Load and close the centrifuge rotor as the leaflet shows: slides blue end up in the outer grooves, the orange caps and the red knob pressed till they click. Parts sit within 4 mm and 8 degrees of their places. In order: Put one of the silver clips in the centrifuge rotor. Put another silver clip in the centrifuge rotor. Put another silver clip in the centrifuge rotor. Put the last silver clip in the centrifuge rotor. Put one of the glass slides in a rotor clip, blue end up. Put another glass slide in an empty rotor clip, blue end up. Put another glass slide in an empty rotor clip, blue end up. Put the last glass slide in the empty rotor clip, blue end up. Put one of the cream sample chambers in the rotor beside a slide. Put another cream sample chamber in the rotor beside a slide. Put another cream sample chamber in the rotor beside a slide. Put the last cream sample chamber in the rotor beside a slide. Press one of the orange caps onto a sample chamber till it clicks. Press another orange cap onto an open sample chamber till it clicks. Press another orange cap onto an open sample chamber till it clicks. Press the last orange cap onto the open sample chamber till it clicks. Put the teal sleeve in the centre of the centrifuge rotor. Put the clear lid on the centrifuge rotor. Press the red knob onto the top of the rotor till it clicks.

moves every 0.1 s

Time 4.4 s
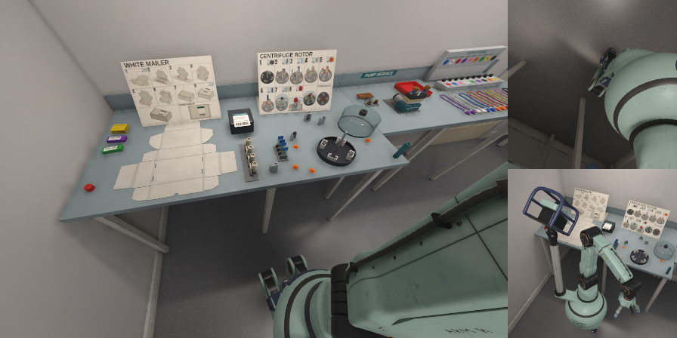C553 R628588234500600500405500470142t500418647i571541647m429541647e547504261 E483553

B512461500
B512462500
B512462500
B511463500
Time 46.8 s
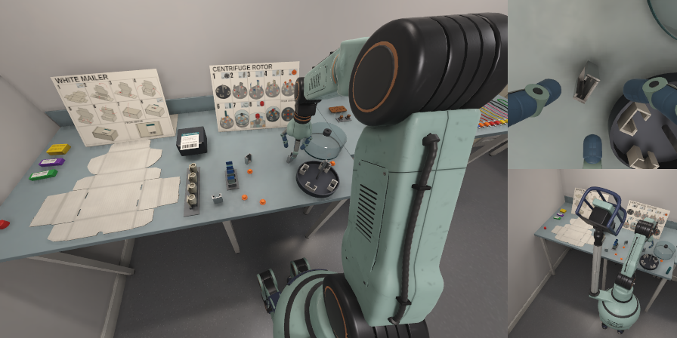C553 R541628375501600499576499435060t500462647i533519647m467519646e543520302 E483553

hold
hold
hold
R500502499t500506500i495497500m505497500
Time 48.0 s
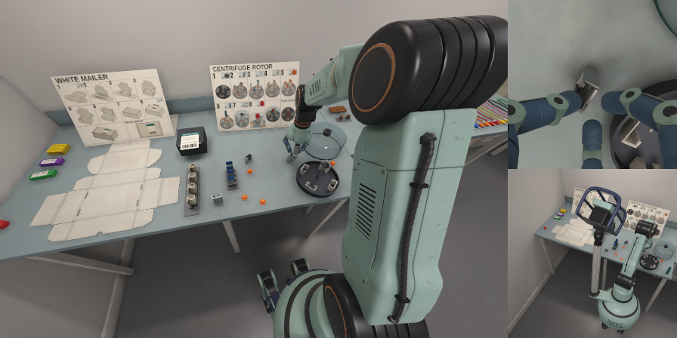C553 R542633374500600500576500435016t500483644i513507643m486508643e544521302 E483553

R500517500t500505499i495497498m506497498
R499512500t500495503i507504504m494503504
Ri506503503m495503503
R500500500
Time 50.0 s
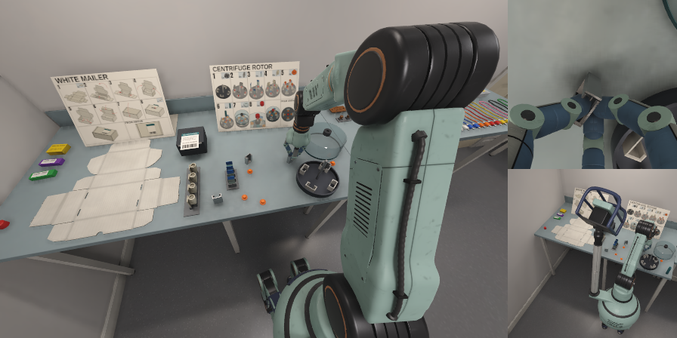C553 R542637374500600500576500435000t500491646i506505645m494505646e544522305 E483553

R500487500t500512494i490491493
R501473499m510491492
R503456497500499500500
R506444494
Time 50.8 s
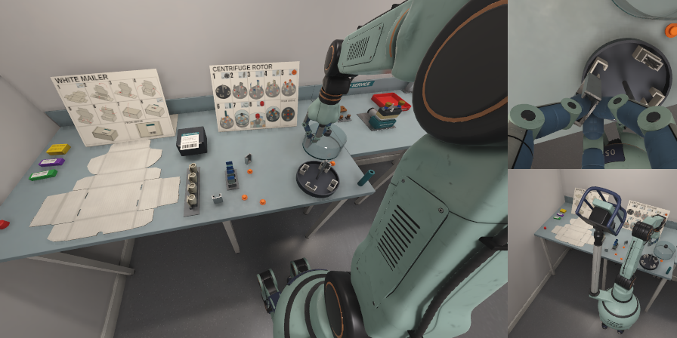C553 R554601362499600502577502437000t500490647i506505645m494504646e547510282 E483553

R546487457500499501500
R546506456500499501500
R542525460500499501500
R537539466500499500500
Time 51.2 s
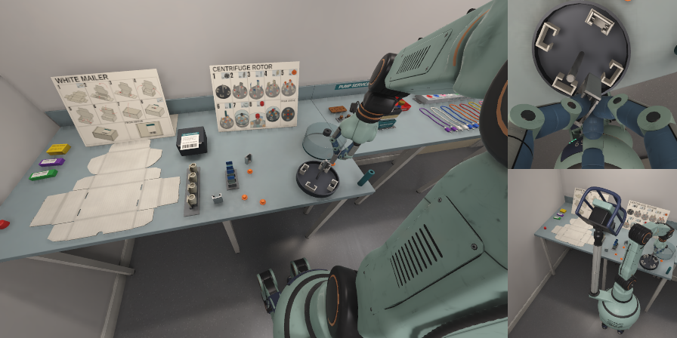C553 R573605345496600503578505438000t500490647i506504645m494504646e547506270 E483553

R527548476
R517549485m508490494
R508541493500500500500
R503528497
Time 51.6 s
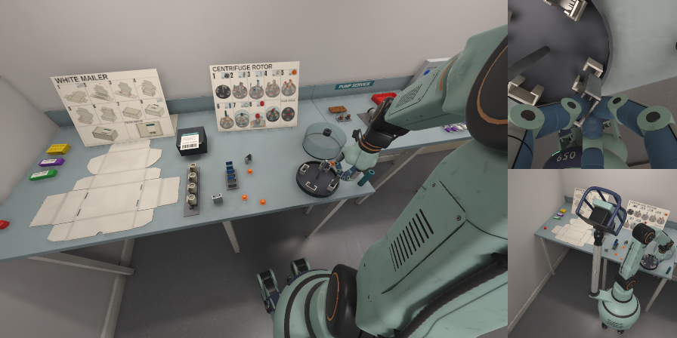C553 R579624338496600503578505438000t500490647i506504645m494504646e551507275 E483553

R500514499
R500504500
Ri492490493
hold
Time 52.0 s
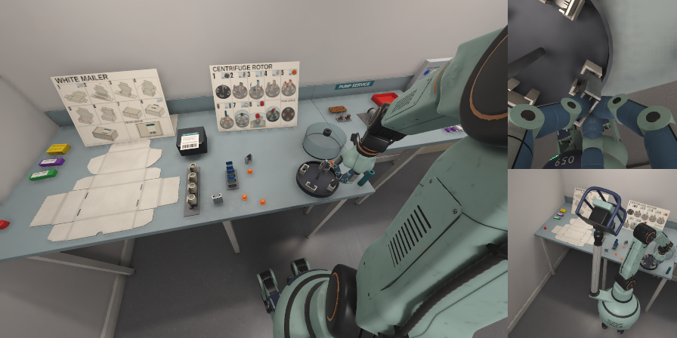C553 R579626338496600503578505438000t500490647i506504645m494504646e552508277 E483553

R500500500500499500500
R499502499502498500500
R499505498503497501500
R499505498503497501500
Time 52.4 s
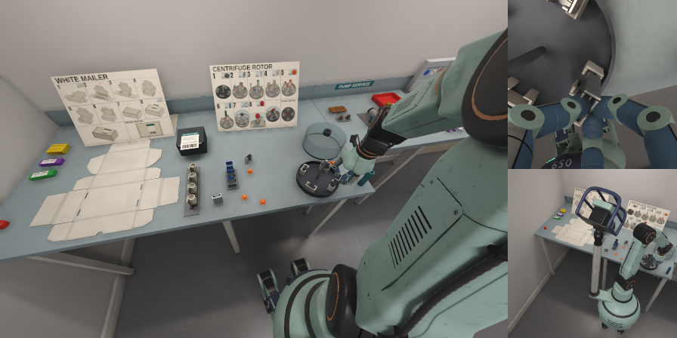C553 R579628338495600506580507441000t500490647i506504645m494504646e552508277 E483553

R499505500t500513493i493489494m507490494
R500506500
R500506500
R500505500
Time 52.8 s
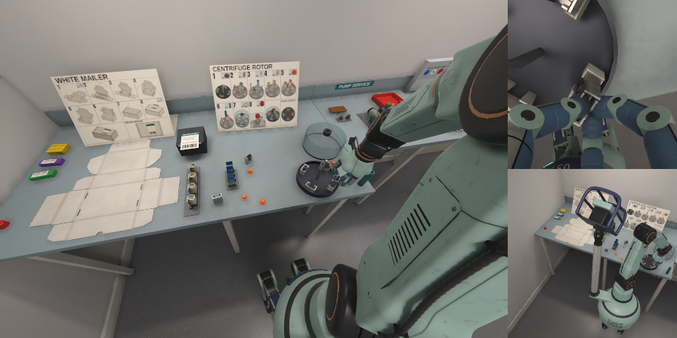C553 R579630338495600507581508442000t500490647i506504645m494503646e552508278 E483553

R500505500
R500506500
R500506500
R500505500
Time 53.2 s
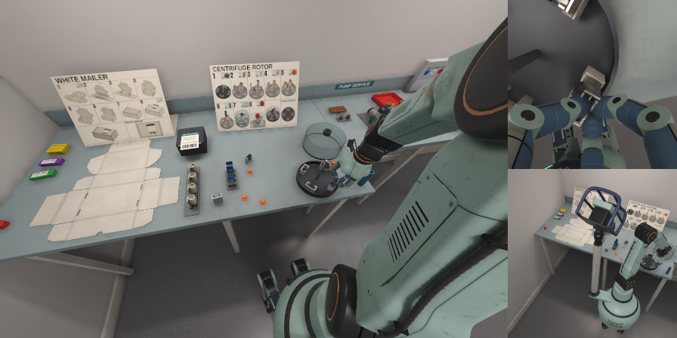C553 R579633338495600507581508441000t500490647i506504645m494503646e553509280 E483553

R500505500m506490495
R500506500
R500505500
hold
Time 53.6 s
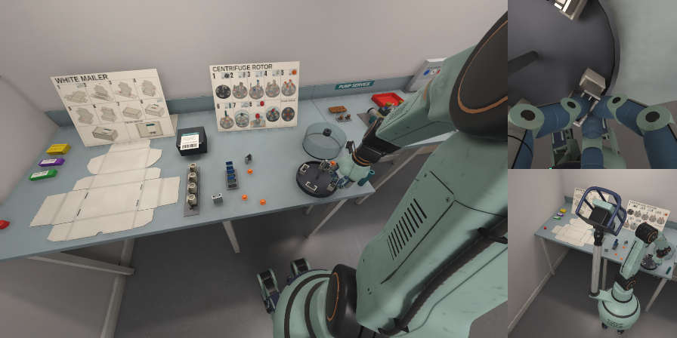C553 R579635338495600507581508442000t500490647i506504645m494503646e553509281 E483553

hold
Rt500511495i494493496m505493496
Rt500504498i498497498m502497498
Rt500499500i501500500m499500500
Rt500497500i503501500m497501500
Rt500496500i504502500m496502500
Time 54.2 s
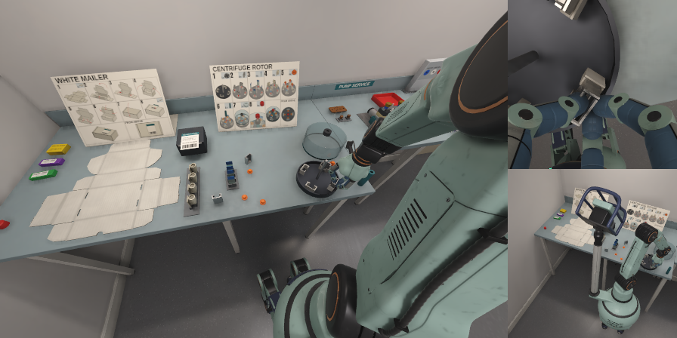C553 R579635338495600507581508442004t500487648i508505646m493504646e553509281 E483553

Rt500490499i511506500m488507500
Rt500492499i509505501m490506500
Rt500496499
hold
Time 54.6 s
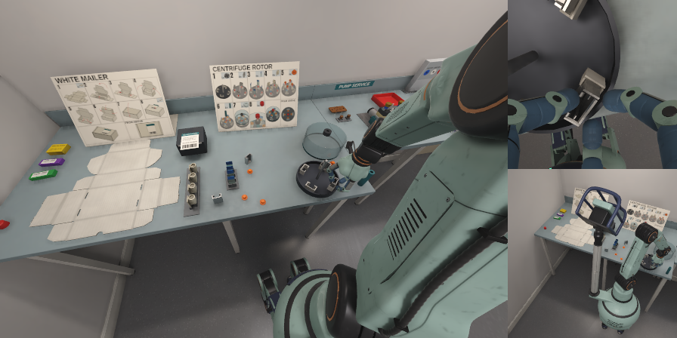C553 R579635338495600507581508442024t500479646i517510646m483510646e553509281 E483553

hold
R500498500
R500488500
R500475500
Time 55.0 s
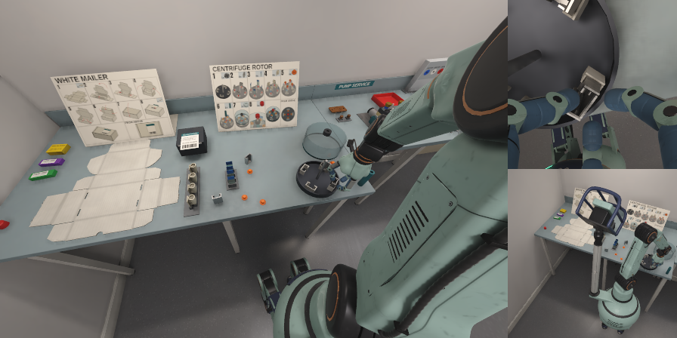C553 R579631338495600507581508442026t500479646i518510646m482510646e553509280 E483553

R499458500
R497445501500497500500
R483453506499482499500
R466469514499466499500
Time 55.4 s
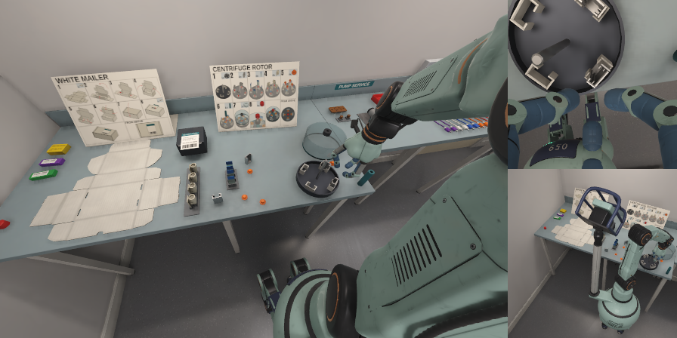C553 R574612340495600506590507457026t500479646i518510646m482511646e548505269 E483553

R456482520499457499500
R454490521499455499500
R454495520499455500500
R454498520499454500500
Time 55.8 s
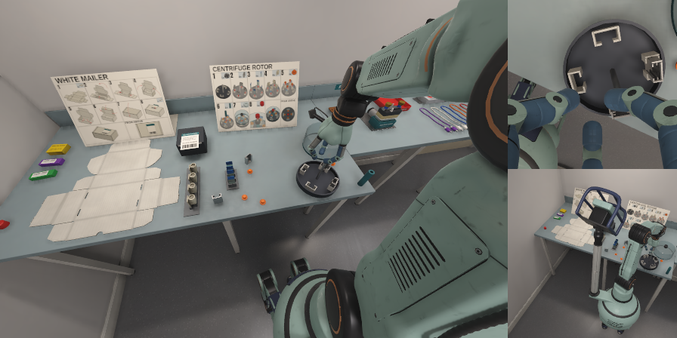C553 R556607348495600501599505514026t500479646i518510646m482511646e546506270 E483553

R454501520500454499500
R454502520501454499500
R453503519501454500500
R453505520500455500500
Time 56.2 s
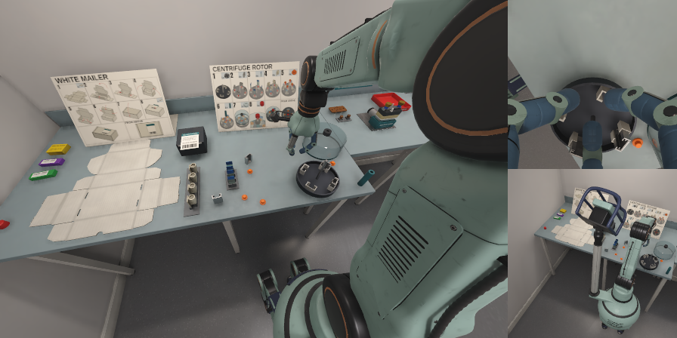C553 R534608357498600498559503580026t500479646i518510646m482511646e544509279 E483553

R455507520501455500500
R455508519501455500500
R454510519501454500500
R454512519502454500500
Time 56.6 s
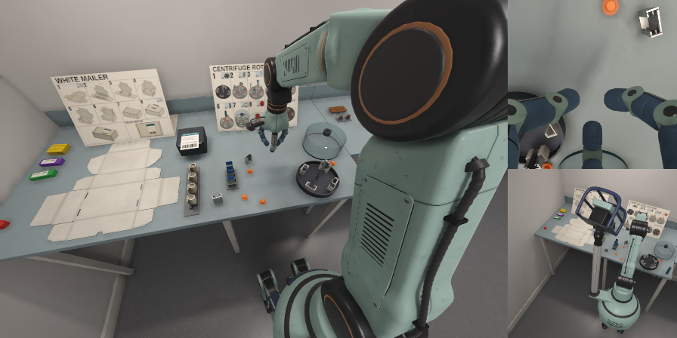C553 R514612366500600497495503600026t500479646i518510646m482511646e538514290 E483553

R456515519502456501500
R456518518501456501500
R460523517501460501500
R468526514502468501500
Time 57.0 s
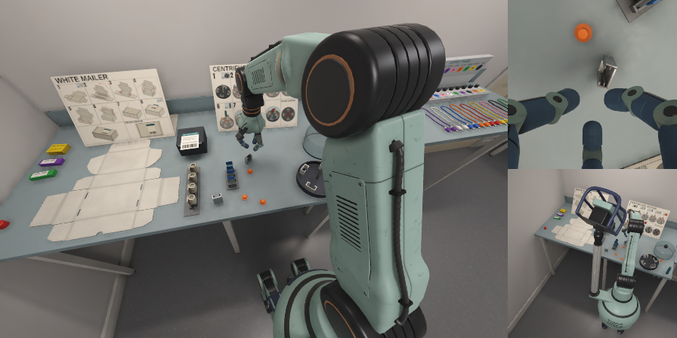C553 R496621373501600499437501578026t500479646i518510646m482511646e529522300 E483553

R479525509501478501500
R490521504501489501500
R496513502501495501500
R499505501
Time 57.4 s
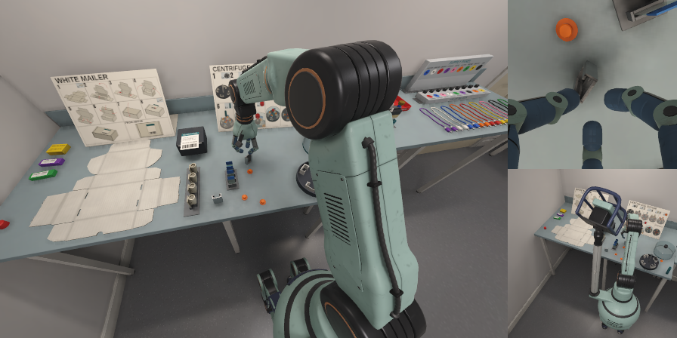C553 R491628375500600500425500566026t500479646i518510646m482511646e525527305 E483553

hold
hold
R501508500500501500500
R501517500500502500500
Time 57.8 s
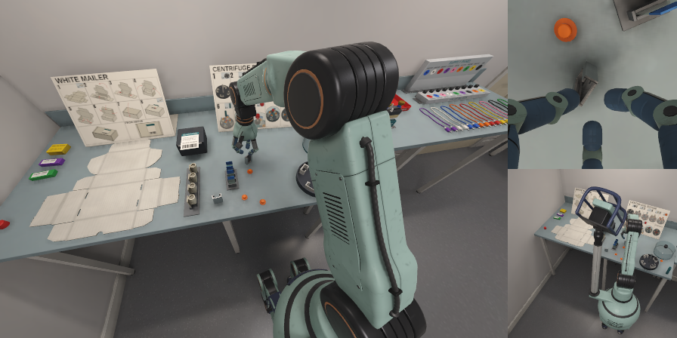C553 R491631375500600500426500567026t500479646i518510646m482511646e525527306 E483553

R501521500
R501519500
R500512500
hold
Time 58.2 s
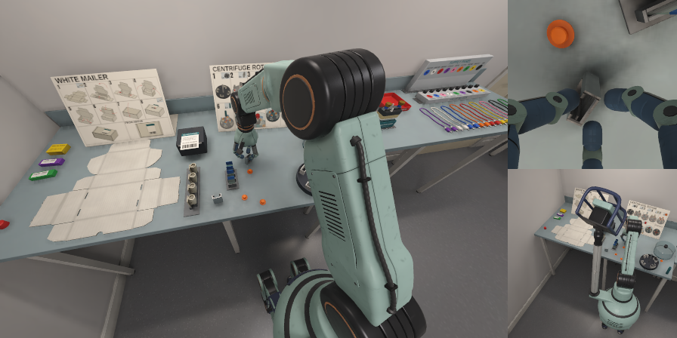C553 R492637375500600500426500568026t500479646i518510646m482511646e524530308 E483553

R500500500
hold
Rt500504500i496498500m504498500
hold
Rt500504500i496498500m504498500
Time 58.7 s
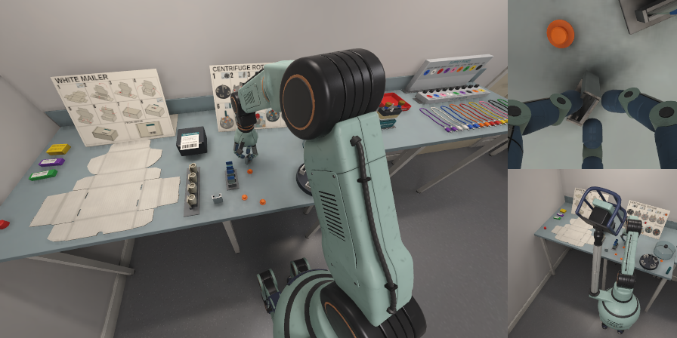C553 R492637375500600500426500568019t500482646i515509647m485509646e524530308 E483553

Rt500504500i496497500m504498500
Rt500504500i496497500m504498500
Rt500504500i496497500m504498500
Rt500504500i495498500m504497500
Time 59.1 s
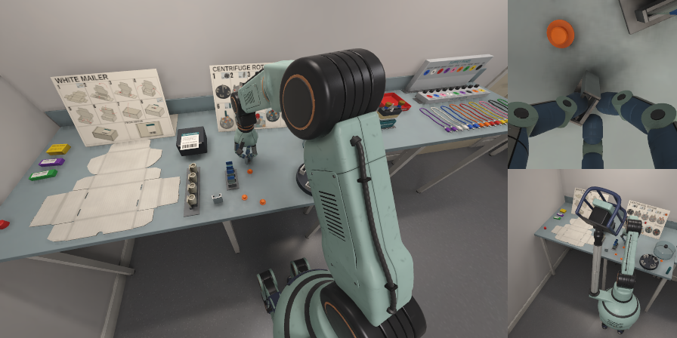C553 R492637375500600500426500568009t500487646i510506647m489507647e524530308 E483553

Rt500504500i495498500m504497500
Rt500502500i495497500m504497500
Rt500499500i500499500m505497500
Rm505497499
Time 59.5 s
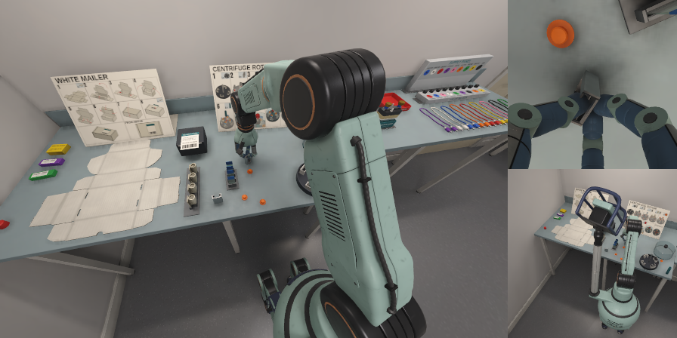C553 R492637375500600500426500568004t500487647i508505648m493505648e524530308 E483553

Rt500504498i495496497m504497497
Rt500509496i489493494m508495494
Rt500513494i484491490m512492491
R500498500
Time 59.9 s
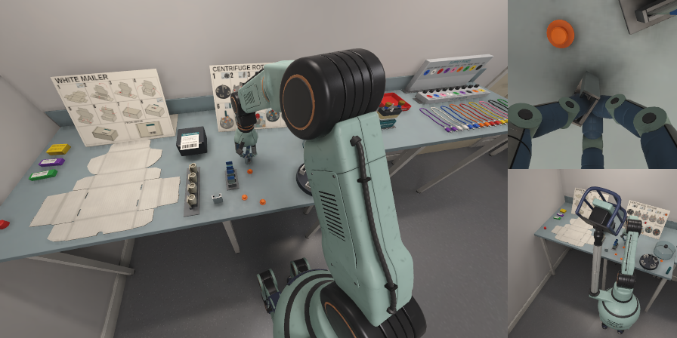C553 R492637375500600500426500568000t500489646i506504647m494504646e524530308 E483553

R502487500
R508476498
R528473492499499499500
R549476487499498498500
